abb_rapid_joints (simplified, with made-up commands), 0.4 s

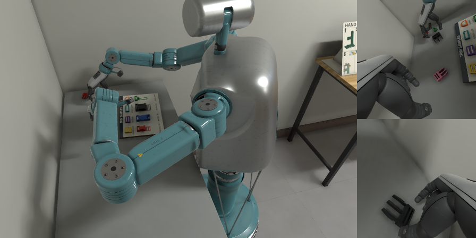R joints 68 14 -40 59 53 -66 -21, 681 -115 37, 0 0 -100, 72 69 0, 37, tips 15 11 124, 15 83 125, 6 43 74. L joints 93 59 -79 125 66 -65 39, 498 178 153, 0 0 -100, -86 51 0, 25, tips 15 -19 124, 15 -75 126, 7 -43 74. Torso joints 210. Base. Camera 53 807 852, 17 -72 -67, -97 -25 2
T_ROB_R: MoveAbsJ [68.4,14.1,-39.5,59.0,53.0,-66.1,-21.2], v10, fine, tool0;
T_ROB_R: g_MoveTo 37.1;
T_ROB_R: Set_thumb [15.4,11.0,124.3];
T_ROB_R: Set_index [15.4,82.8,125.2];
T_ROB_R: Set_middle [6.2,43.3,74.3];
T_ROB_L: MoveAbsJ [93.2,59.2,-78.9,125.2,65.9,-65.3,38.9], v10, fine, tool0;
T_ROB_L: g_MoveTo 25.3;
T_ROB_L: Set_thumb [14.7,-18.8,124.1];
T_ROB_L: Set_index [14.6,-74.9,125.6];
T_ROB_L: Set_middle [6.5,-43.3,73.8];
Set_torso [210.1];
Set_base [0.0,0.0,0.0];

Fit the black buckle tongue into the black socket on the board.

T_ROB_R: MoveAbsJ [67.7,13.8,-39.7,58.7,52.7,-65.3,-21.4], v30, fine, tool0;
T_ROB_R: g_MoveTo 37.3;
T_ROB_R: Set_thumb [15.5,11.4,124.3];
T_ROB_R: Set_index [15.4,83.1,125.2];
T_ROB_R: Set_middle [6.2,43.3,74.7];
T_ROB_L: g_MoveTo 25.1;
T_ROB_L: Set_thumb [14.8,-18.5,124.1];
T_ROB_L: Set_index [14.5,-74.8,125.6];
T_ROB_L: Set_middle [6.5,-43.7,73.2];
